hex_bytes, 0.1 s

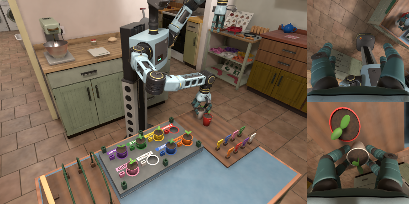R 290 681 906, 0 100 0, -99 0 -14, 34, tips 19 -24 131, 19 25 132, -19 25 132, -19 -24 132. L 410 289 1257, 0 100 0, -46 0 -89, 112, tips 19 66 131, 19 -66 131, -19 -66 131, -19 66 131. Base. Camera 753, 0 57 82, 100 -1 0

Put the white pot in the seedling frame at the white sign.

8558647017FE7FD7C7DAD7FC81E7F18007CD7F28007CB7F48008347F4800800800800800800000800800800800800800800800800800800800800800800
